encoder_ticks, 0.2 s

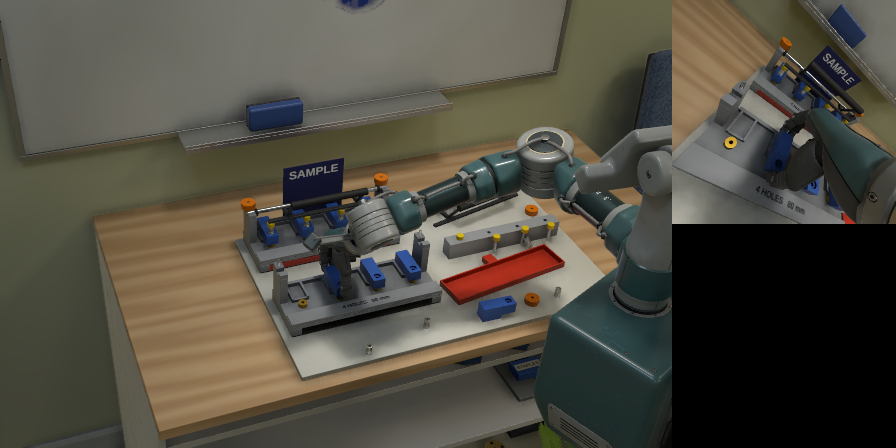R joints 91 21 -102 91 53 -82 99, 618 -9 65, 0 0 -100, 93 -38 0, 62, tips 15 8 124, 23 85 125, 6 85 125, -10 42 56, -22 41 51. Torso joints 576. Camera -320 953 1197, 56 -57 -60, -69 -72 4
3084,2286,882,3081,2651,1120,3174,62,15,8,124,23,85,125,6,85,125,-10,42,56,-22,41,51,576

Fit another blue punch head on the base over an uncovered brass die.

3081,2292,883,3086,2646,1125,3177,47,16,24,123,23,78,125,6,76,124,-10,42,56,-21,41,51,576
